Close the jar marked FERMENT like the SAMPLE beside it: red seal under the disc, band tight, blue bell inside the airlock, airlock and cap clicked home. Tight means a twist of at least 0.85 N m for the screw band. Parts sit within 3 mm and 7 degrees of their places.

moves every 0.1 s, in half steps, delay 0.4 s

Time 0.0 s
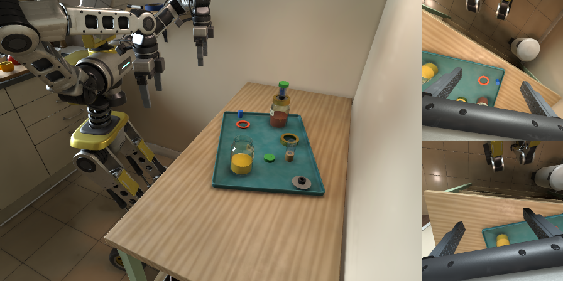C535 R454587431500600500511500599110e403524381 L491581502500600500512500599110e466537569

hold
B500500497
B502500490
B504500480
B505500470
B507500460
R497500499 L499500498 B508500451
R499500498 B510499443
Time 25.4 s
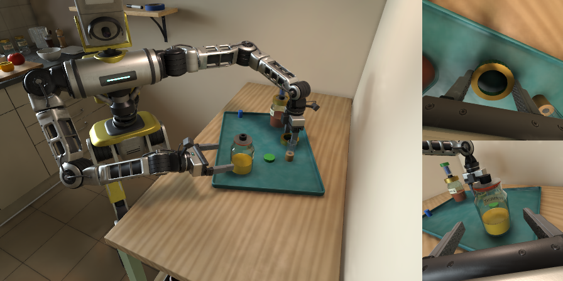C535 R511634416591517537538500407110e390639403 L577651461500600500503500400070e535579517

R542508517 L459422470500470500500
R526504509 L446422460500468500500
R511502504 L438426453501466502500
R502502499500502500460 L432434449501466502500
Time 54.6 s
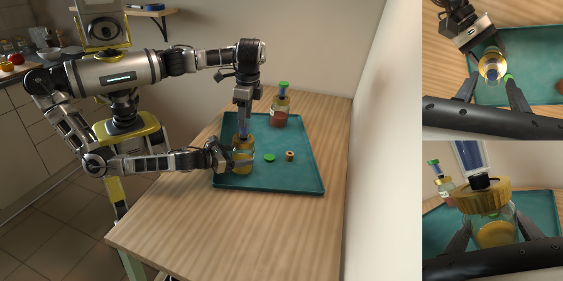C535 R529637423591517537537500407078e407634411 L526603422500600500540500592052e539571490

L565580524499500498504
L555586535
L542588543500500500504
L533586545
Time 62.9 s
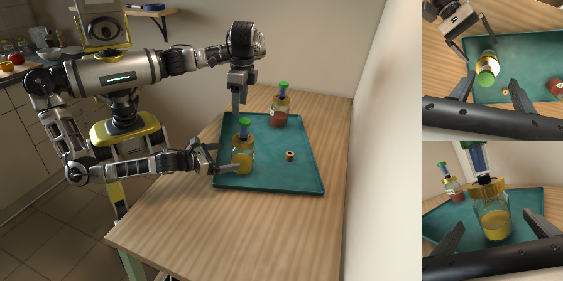C535 R514634417591517537537501407110e393639404 L520593428500600500540500592062e538566492

R500500500 L497512503
hold
hold
hold
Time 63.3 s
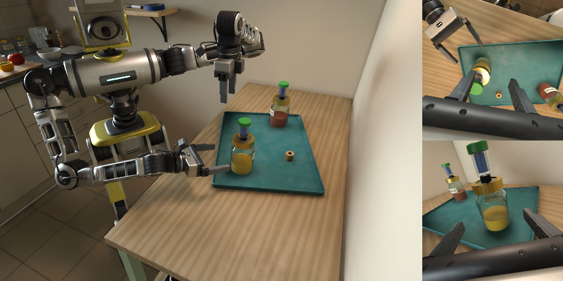C535 R507633415591517537537501407110e387639402 L512591437500600500540500592062e538565497

hold
hold
hold
hold
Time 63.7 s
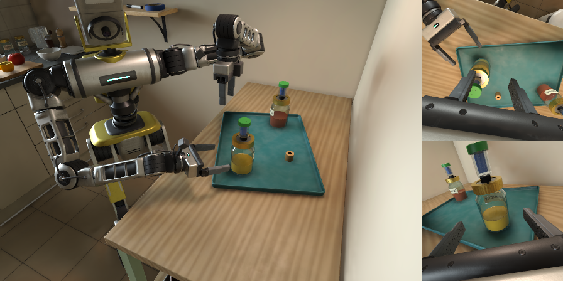C535 R507633415591517537537501407110e387639402 L512592437500600500540500592062e538566498

hold
hold
hold
hold
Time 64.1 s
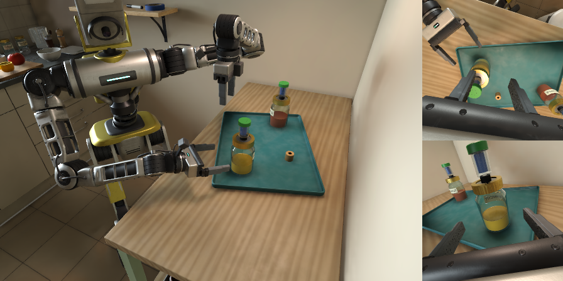C535 R507633415591517537537501407110e387639402 L512592437500600500540500592062e538566498

hold
hold
hold
hold
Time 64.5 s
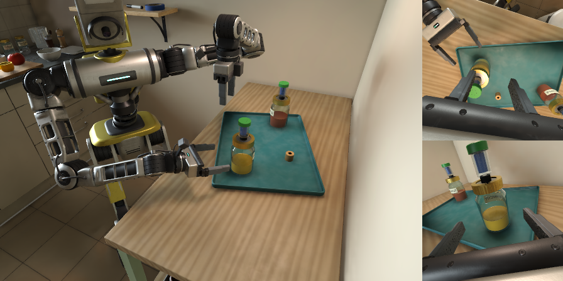C535 R507633415591517537537501407110e387639402 L512592437500600500540500592062e538566498

done
